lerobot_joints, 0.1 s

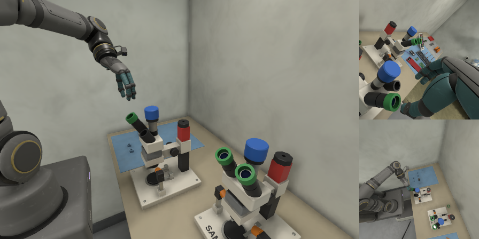R joints -63 -7 -17 108 139 -102 -56, 334 100 1133, 8 -13 -99, 22 -96 14, 49, tips 13 8 104, 18 70 105, 3 71 105. Torso joints 549. Base. Camera 258 -405 1284, 40 81 -44, 89 -45 -1
{"j1.pos": -63.4, "j2.pos": -6.7, "j3.pos": -17.3, "j4.pos": 108.3, "j5.pos": 139.3, "j6.pos": -102.0, "j7.pos": -55.6, "grip.pos": 61, "thumb_x.pos": 12.6, "thumb_y.pos": 8.4, "thumb_z.pos": 104.5, "index_x.pos": 18.2, "index_y.pos": 70.1, "index_z.pos": 105.3, "middle_x.pos": 3.0, "middle_y.pos": 70.5, "middle_z.pos": 104.9, "t1.pos": 549.4, "forward.pos": 0.0, "left.pos": 0.0, "turn_left.pos": 0.0}

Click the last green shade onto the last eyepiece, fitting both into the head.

{"j1.pos": -63.3, "j2.pos": -6.8, "j3.pos": -17.4, "j4.pos": 108.5, "j5.pos": 139.2, "j6.pos": -101.8, "j7.pos": -55.8, "grip.pos": 62, "thumb_x.pos": 12.5, "thumb_y.pos": 8.2, "thumb_z.pos": 104.4, "index_x.pos": 18.1, "index_y.pos": 70.3, "index_z.pos": 105.3, "middle_x.pos": 3.0, "middle_y.pos": 70.7, "middle_z.pos": 105.0, "t1.pos": 549.4, "forward.pos": 1.8, "left.pos": -4.6, "turn_left.pos": 0.0}
